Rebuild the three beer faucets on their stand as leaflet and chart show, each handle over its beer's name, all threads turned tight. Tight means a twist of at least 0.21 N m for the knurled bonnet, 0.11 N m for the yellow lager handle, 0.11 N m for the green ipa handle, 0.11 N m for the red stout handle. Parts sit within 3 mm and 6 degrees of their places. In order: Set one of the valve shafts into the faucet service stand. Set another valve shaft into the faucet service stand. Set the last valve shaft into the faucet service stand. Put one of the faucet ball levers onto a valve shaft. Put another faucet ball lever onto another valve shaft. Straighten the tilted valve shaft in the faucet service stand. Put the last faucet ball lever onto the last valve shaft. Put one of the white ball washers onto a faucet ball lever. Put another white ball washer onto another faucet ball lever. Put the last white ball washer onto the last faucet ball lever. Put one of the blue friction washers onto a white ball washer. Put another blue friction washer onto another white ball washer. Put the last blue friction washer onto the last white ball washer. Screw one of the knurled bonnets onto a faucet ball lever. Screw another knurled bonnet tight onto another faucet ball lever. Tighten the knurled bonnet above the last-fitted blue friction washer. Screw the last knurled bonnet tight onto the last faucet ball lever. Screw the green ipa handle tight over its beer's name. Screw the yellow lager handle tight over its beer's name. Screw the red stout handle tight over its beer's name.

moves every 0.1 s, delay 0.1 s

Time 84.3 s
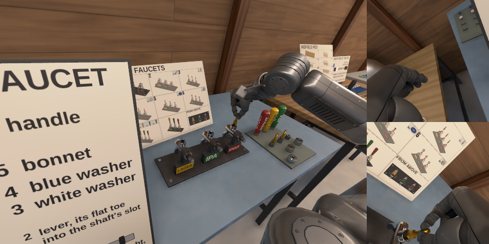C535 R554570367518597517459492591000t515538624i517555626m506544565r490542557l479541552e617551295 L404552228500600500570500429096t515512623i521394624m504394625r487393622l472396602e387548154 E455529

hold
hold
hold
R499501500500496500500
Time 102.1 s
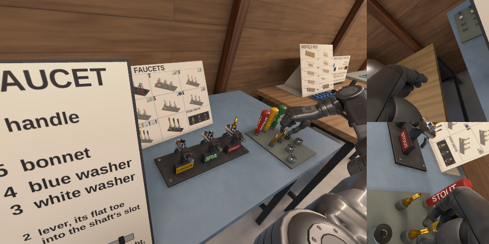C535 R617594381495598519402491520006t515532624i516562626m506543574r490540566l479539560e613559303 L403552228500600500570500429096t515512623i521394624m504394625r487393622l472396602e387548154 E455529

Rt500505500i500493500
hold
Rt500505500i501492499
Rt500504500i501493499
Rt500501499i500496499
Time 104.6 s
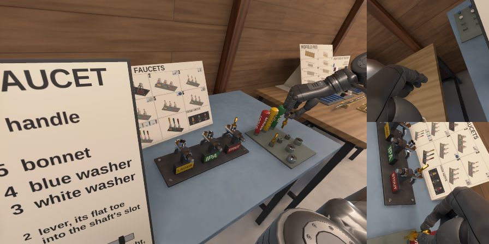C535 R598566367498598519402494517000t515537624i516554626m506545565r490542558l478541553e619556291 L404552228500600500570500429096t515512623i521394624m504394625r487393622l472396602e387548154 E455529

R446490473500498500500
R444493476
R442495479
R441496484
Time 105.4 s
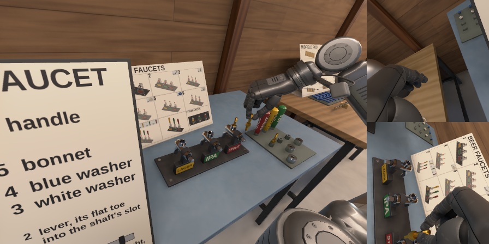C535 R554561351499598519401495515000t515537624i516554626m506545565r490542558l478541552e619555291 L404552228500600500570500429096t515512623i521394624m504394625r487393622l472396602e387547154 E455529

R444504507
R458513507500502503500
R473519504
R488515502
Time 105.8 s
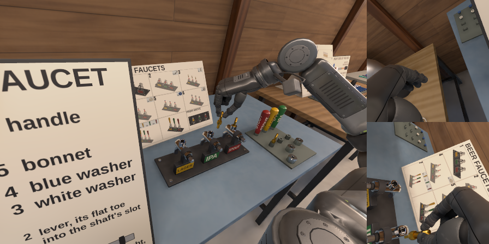C535 R533563353496598518402492519000t515537624i516554626m506545565r490542558l478541552e614554302 L404552228500600500570500429096t515512623i521394624m504394625r487393622l472396602e387547154 E455529

hold
R500500500
hold
hold
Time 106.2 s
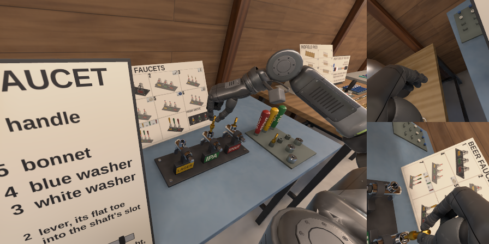C535 R530567353495598518402491519000t515537624i516554626m506545565r490542558l478541552e614553302 L404552228500600500570500429096t515512623i521394624m504394625r487393622l472396602e387547154 E455529

R499500500500498499500
R499502500501496498500
R499506499501496498500
R499510499501497498500e501503499
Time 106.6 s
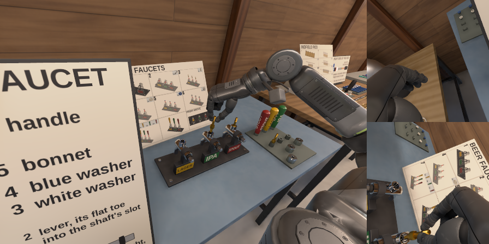C535 R530567353495598519402492517000t515537624i516554626m506545565r490542558l478541552e613554303 L404552228500600500570500429096t515512623i521394624m504394625r487393622l472396602e387547154 E455529

R499510499
R499509500
Rt502508498m500500499
hold
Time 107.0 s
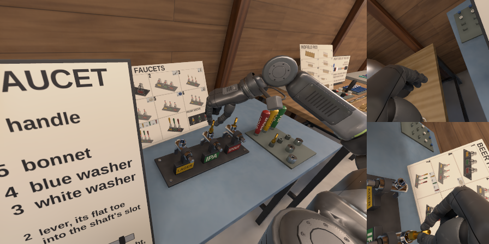C535 R530571353496598520401493514000t515537624i516554626m506545565r490542558l478541552e614554302 L404552228500600500570500429096t515512623i521394624m504394625r487393622l472396602e387548154 E455529

R499499500
hold
hold
R500501500500496500500
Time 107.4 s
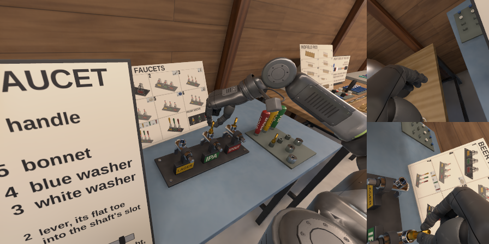C535 R530572353496598520401494514000t515537625i516554626m506545564r490542558l478541552e614554302 L404552228500600500570500429096t515512623i521394624m504394625r487393622l472396602e387548154 E455529

R500502500500494500500
R499502500500501500500
R498501500500509500500
R499501500500503500500
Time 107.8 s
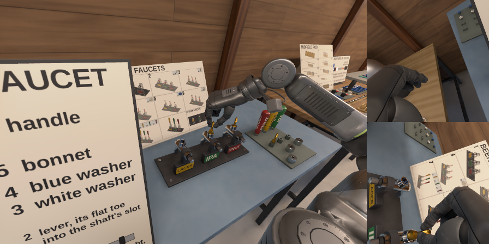C535 R530573353496598520401493513000t515537625i516554626m506545564r490542558l478541552e614554302 L404552228500600500570500429096t515512623i521394624m504394625r487393622l472396602e387548154 E455529

R500502499500493500500t501507498i501494498
R500502500500497500500t500505498i501494498
R499501500500508500500
R499500500500507500500
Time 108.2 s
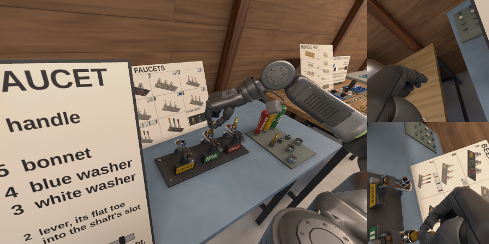C535 R530574353496598519401493513000t516540624i517550625m506545564r490542558l478541552e614554301 L404552228500600500570500429096t515512623i521394624m504394625r487393622l472396602e387548154 E455529

R499500500500499500500t499502499i500497499m500500501
R499502500500495500500i500498499m500500502r500500501l500500501
R499503501t500502499m500499503r500499502l501500502
R500503500
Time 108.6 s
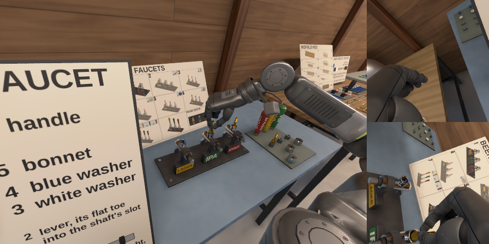C535 R530574353496598520401493514000t515540623i517550624m506544566r490542558l478541553e615554301 L404552228500600500570500429096t515512623i521394624m504394625r487393622l472396602e387548154 E455529

R500502500500499500500
R500501500500493500500t500502500m500500501
R500500500500487500500
R500500500500484500500t500502501i500501501m500500507r500499506l500498505
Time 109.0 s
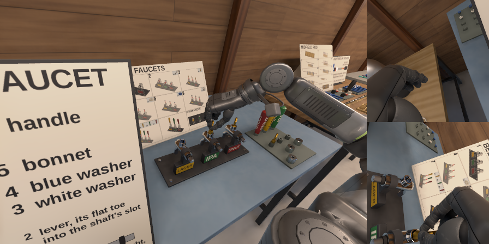C535 R530575353495598520401493508000t515539624i517550625m506544568r490541560l479541554e615554300 L404552228500600500570500429096t515512623i521394624m504394625r487393622l472396602e387548154 E455529

R500500501500485500500t500503501
R499499501500495500500t500501500
R499499500500506499500t500502498i500497498m500500499r500500499l500500499
R498499500500512499500m500500497r500500497
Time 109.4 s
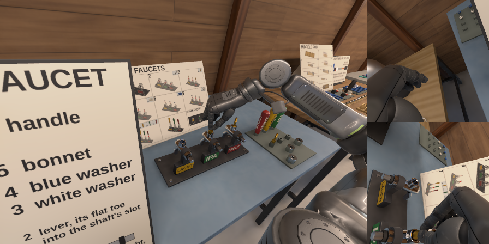C535 R530575353492598519400493495000t516540625i517551625m506544574r490540565l479539559e613555303 L404552228500600500570500429096t515512623i521394624m504394625r487393622l472396602e387548154 E455529

R498500500500512500500t500505499i501495499
R499500501500508500500t500502500i500499501m500500499r499500500
R500500500500504500500t499496500i499507501m500500502r500500502l500500501
Rt499491500i498513500m500500503r500500502l500500502
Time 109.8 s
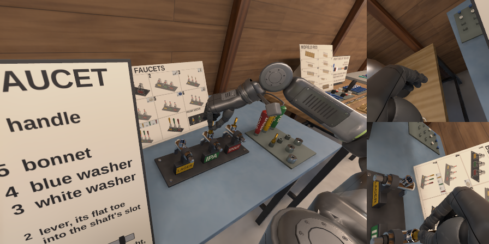C535 R530575353495598519401494508000t516540624i517551625m506543571r490540563l479539557e614554301 L404552228500600500570500429096t515512623i521394624m504394625r487393622l472396602e387548154 E455529

R499499500t500492500i498515501r500500502
Ri499509499
R499499500i500503499r500500501
Rt500499500
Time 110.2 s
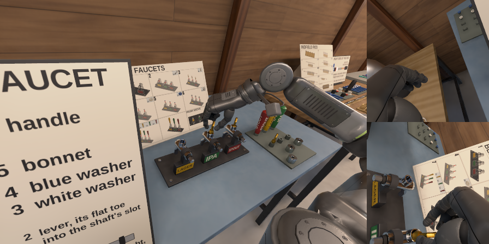C535 R530575353495598519401494509007t515532624i515563626m506544574r490540566l478539559e615554301 L404552228500600500570500429096t515512623i521394624m504394625r487393622l472396602e387548154 E455529

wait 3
R500497501
R502494502
R503493503
R503493503
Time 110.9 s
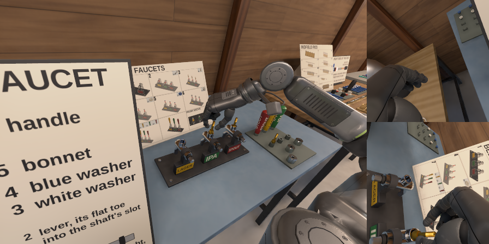C535 R531574354495598519401493509007t515531624i516563625m506544574r490540566l478539559e614554301 L404552228500600500570500429096t515512623i521394624m504394625r487393622l472396602e387548154 E455529

hold
R500498501
hold
Rt500504500i500497500
hold
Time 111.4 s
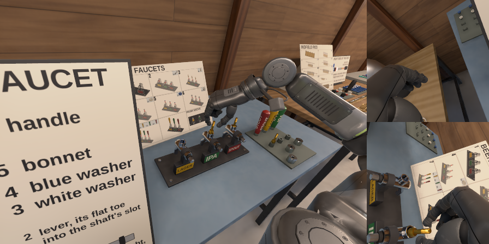C535 R532573354495598519401493509007t515531624i516563625m506544574r490540566l478539559e614554301 L404552228500600500570500429096t515512623i521394624m504394625r487393622l472396602e387548154 E455529

Rt500504500i500497500
Rt499504500i500496500
hold
Rt500504500i501496500
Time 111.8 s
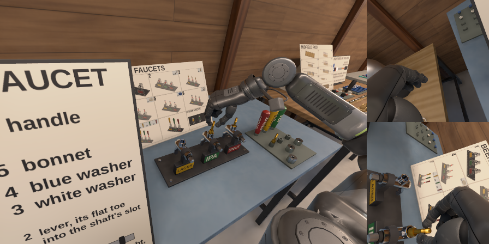C535 R532573354495598519401493509001t515536624i516559625m506544574r490540566l478539559e614554301 L404552228500600500570500429096t515512623i521394624m504394625r487393622l472396602e387548154 E455529

Rt500504500i500496500
Rt500502499i500498499
Rt501506497i501494497m500500497r500500498l501501498
Rr500500497
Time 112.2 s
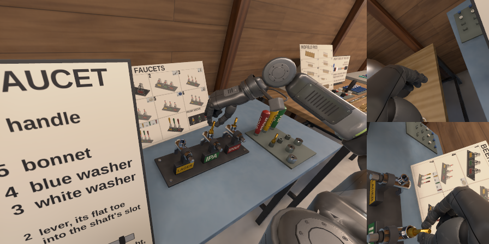C535 R532573354495598519401493509000t515538625i516557626m506544574r490540566l478539559e614554301 L404552228500600500570500429096t515512623i521394624m504394625r487393622l472396602e387548154 E455529

Rt501507498i501494498m500500497r500500497l501500497
Rm500500497r500500497l500500498
Rm500500497r500500497l500500498
Rm500500497r500500497l500500498
